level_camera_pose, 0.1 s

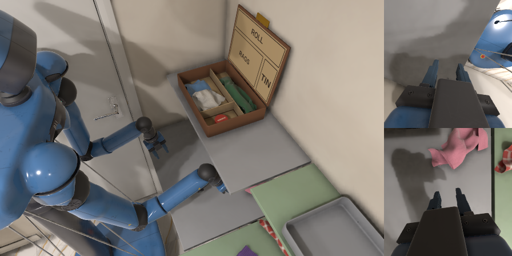R 108 1105 593, 44 88 20, 49 -5 -87, 38. L -215 1094 787, 22 97 -1, -83 18 -52, 46. Base. Camera 1196, -4 75 65, 100 5 0
R527776398544588520549495413038 L446774447522597499417518448046 B500500500

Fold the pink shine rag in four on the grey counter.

R532776401546587518540499408038
